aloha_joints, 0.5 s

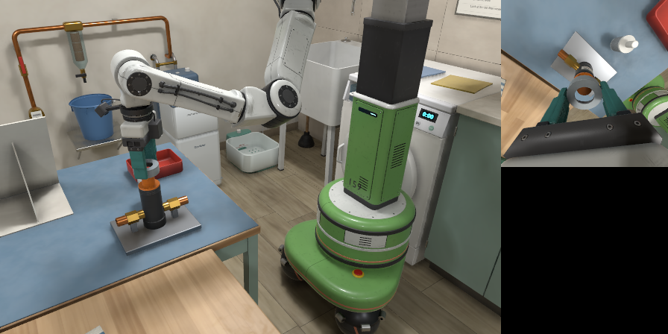R joints -49 50 51 83 -40 -113 -151, 852 117 976, 0 -1 -100, -61 -79 0, 58. Torso joints 516. Camera 1068 933 1415, -46 -75 -48, -85 53 -1
[-0.850, 0.864, 0.886, 1.454, -0.705, -1.981, -2.634, 0.62, 0.516]

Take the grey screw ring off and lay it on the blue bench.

[-0.729, 1.017, 0.966, 1.308, -0.838, -1.907, -2.525, 0.51, 0.515]
